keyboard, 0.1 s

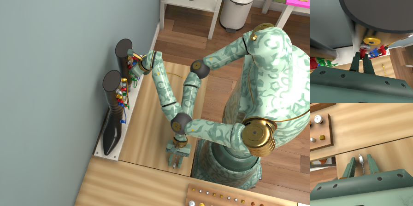R 118 1443 452, -14 82 -56, -97 0 25, 34. L -86 1203 842, -48 81 34, 58 0 81, 12. Base. Camera 1459, 1 88 48, 100 -2 0

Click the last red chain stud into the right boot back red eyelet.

R> w1 q3 L> a4 f1 w2 x12
